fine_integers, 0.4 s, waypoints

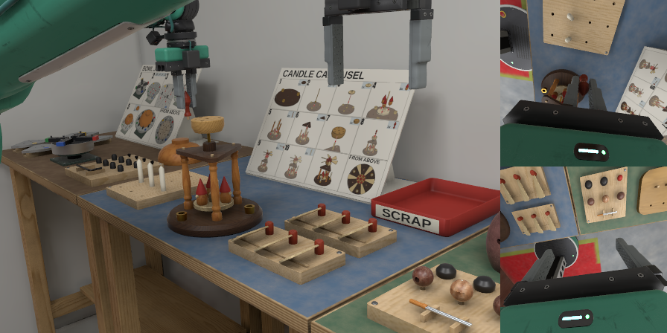R 499 -456 303, 0 0 -100, 0 -100 0, 110. L 604 146 220, 0 1 -100, 100 1 0, 18. Base. Camera -12 -865 362, 59 77 -24, 78 -62 -6
49857,-45626,30339,-31408,-3,31,11000,60389,14551,22029,-22088,-22296,-103,1753,0,0,0

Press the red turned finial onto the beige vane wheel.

49858,-45672,30317,-31408,-3,29,11000,56330,2392,27286,-22100,-22272,-36,0,0,4,-1
